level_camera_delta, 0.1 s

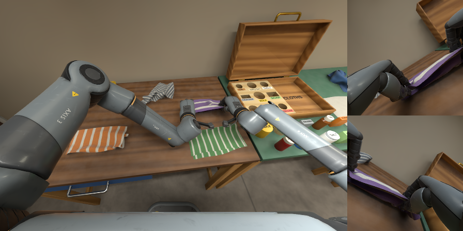R 256 532 473, -12 86 50, -4 -50 86, 0, tips 14 39 124, 24 53 125, 6 53 126, -13 48 121. L 82 533 455, 9 85 52, 10 51 -86, 0, tips 17 -35 124, 24 -51 125, 6 -51 125, -13 -48 121. Base. Head 0 52. Camera 1415, 0 79 62, 100 0 0

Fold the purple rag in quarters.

R500500499500500500501t506526488i499488494m500492494r499503500 L500500500500500500501t503474489i498513494m500505496r499497500 B500500500 E501500
